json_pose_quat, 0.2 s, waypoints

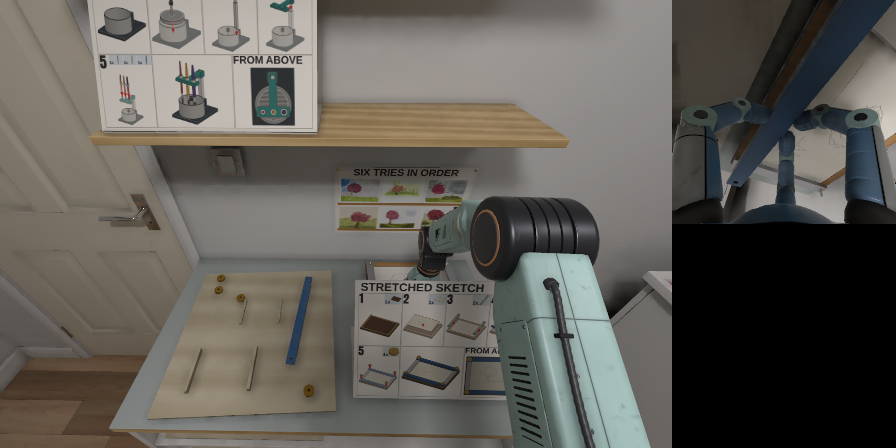R 569 -30 55, 1 -1 -100, 100 2 1, 24, tips 0 -24 133, 13 12 130, -13 11 130. Base. Camera 56 211 771, 78 1 -63, 1 -100 0
{"arm": {"position": [0.569, -0.030, 0.055], "rotation": [0.005, 0.701, 0.713, 0.002], "gripper": 0.024, "thumb": [0.000, -0.024, 0.133], "index": [0.013, 0.012, 0.130], "middle": [-0.013, 0.011, 0.130]}, "base": [0.000, 0.000, 0.000]}

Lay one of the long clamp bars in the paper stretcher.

{"arm": {"position": [0.567, -0.044, 0.043], "rotation": [0.006, 0.700, 0.715, 0.000], "gripper": 0.008, "thumb": [0.000, -0.018, 0.129], "index": [0.012, 0.007, 0.128], "middle": [-0.012, 0.007, 0.129]}}
